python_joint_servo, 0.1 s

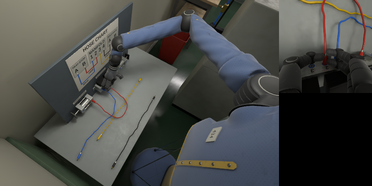R joints 77 50 -98 98 -58 2 46, 749 -235 70, 1 34 -94, -1 94 34, 4, tips 0 -15 158, 15 9 161, -15 13 160. Torso joints 878. Base. Camera 382 207 1011, 13 -49 -86, -86 -49 15
arm.servo_j([1.343, 0.866, -1.710, 1.710, -1.019, 0.032, 0.799])
arm.gripper.move(0.004)
arm.move_thumb(0.000, -0.015, 0.158)
arm.move_index(0.015, 0.009, 0.161)
arm.move_middle(-0.015, 0.013, 0.160)
torso.move(0.878)
base.move(0.000, 0.000, 0.000)

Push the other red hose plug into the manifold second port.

arm.servo_j([1.344, 0.865, -1.710, 1.708, -1.022, 0.036, 0.801])
arm.gripper.move(0.000)
arm.move_thumb(0.000, -0.001, 0.150)
arm.move_index(0.015, -0.004, 0.152)
arm.move_middle(-0.015, 0.001, 0.153)
